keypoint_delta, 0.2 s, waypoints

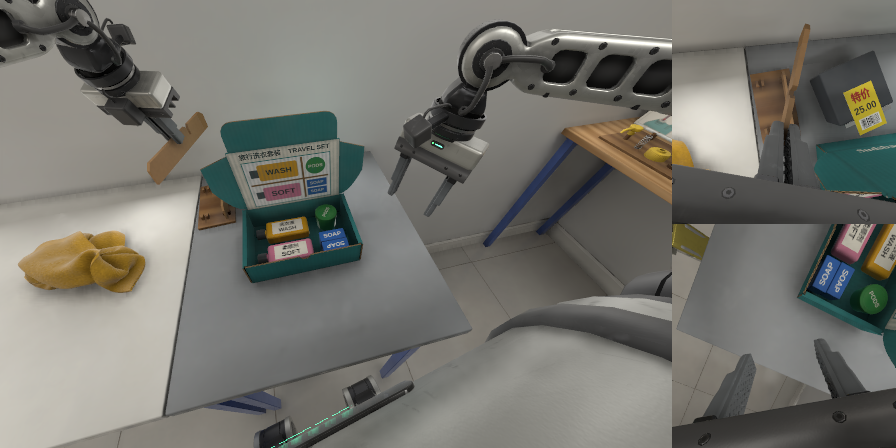R 131 294 302, -19 98 -8, -79 -10 61, 61. L -315 256 433, 4 94 34, 100 0 -10, 4. Base. Head -23 50. Camera 1275, 0 77 64, 100 0 0

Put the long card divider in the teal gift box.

R500500500 L513452486514500495525500502 B500500500
